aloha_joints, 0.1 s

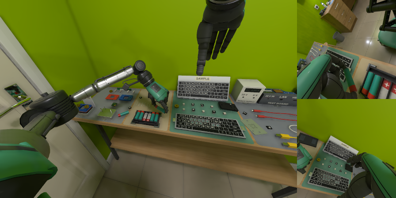R joints 127 16 -80 92 -100 97 -105, 494 51 338, 0 0 -100, 100 0 0, 96, tips 15 -12 123, 21 106 124, 4 106 125, -13 107 122, -28 104 102. L joints 80 53 -66 85 112 -80 -85, 541 200 79, 19 -6 -98, 33 94 0, 40, tips 15 -9 124, 15 -84 125, 6 -45 63, -10 -42 56, -22 -42 51. Torso joints 190. Base. Camera 167 42 449, 69 41 -60, 45 -89 -9
[1.404, 0.928, -1.147, 1.490, 1.957, -1.404, -1.491, 0.42, 0.015, -0.009, 0.124, 0.015, -0.084, 0.125, 0.006, -0.045, 0.063, -0.010, -0.042, 0.056, -0.022, -0.042, 0.051, 2.222, 0.271, -1.393, 1.607, -1.750, 1.701, -1.834, 1.00, 0.015, -0.012, 0.123, 0.021, 0.106, 0.124, 0.004, 0.106, 0.125, -0.013, 0.107, 0.122, -0.028, 0.104, 0.102, 0.190, 0.000, 0.000, 0.000]

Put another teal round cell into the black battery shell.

[1.383, 0.992, -1.139, 1.575, 1.923, -1.306, -1.326, 0.26, 0.016, -0.025, 0.123, 0.016, -0.069, 0.124, 0.006, -0.045, 0.063, -0.010, -0.042, 0.057, -0.021, -0.041, 0.052, 2.223, 0.271, -1.393, 1.608, -1.750, 1.702, -1.833, 1.00, 0.015, -0.012, 0.123, 0.021, 0.106, 0.124, 0.004, 0.106, 0.125, -0.013, 0.107, 0.122, -0.028, 0.104, 0.102, 0.190, 0.000, 0.000, 0.000]
